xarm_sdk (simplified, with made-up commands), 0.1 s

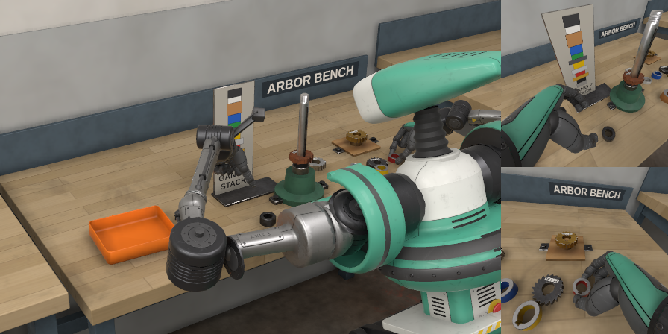R 565 -340 15, 19 46 -87, 93 -37 1, 18, tips 15 24 124, 16 69 125, 6 45 63, -10 43 56, -22 42 51. L 497 193 134, -9 -49 -87, -98 19 -1, 51, tips 15 -14 124, 24 -79 125, 6 -79 125, -10 -40 66, -21 -39 59. Base. Camera -769 1017 957, 74 -49 -47, -54 -84 2
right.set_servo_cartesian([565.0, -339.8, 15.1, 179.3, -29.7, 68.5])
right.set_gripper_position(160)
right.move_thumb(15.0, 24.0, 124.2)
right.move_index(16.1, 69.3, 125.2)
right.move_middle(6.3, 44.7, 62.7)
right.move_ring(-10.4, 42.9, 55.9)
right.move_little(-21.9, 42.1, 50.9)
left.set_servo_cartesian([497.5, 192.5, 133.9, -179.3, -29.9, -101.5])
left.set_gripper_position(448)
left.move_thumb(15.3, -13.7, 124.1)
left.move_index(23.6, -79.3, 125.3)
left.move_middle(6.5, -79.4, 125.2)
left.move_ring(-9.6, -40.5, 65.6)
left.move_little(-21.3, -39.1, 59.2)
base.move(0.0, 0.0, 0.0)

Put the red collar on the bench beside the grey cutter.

right.set_servo_cartesian([565.1, -339.9, 12.6, 179.4, -29.6, 68.3])
right.set_gripper_position(177)
right.move_thumb(15.3, 22.0, 124.2)
right.move_index(16.0, 71.0, 125.3)
right.move_middle(6.3, 44.5, 63.3)
right.move_ring(-10.6, 42.5, 55.8)
right.move_little(-21.3, 41.7, 50.3)
left.set_servo_cartesian([497.4, 192.6, 133.8, -179.4, -29.9, -101.4])
left.set_gripper_position(445)
left.move_thumb(15.3, -14.3, 124.1)
left.move_index(23.2, -79.2, 125.3)
left.move_middle(6.5, -79.3, 125.2)
left.move_ring(-9.7, -40.1, 66.0)
left.move_little(-20.9, -38.9, 59.1)
base.move(0.1, 0.0, 0.0)
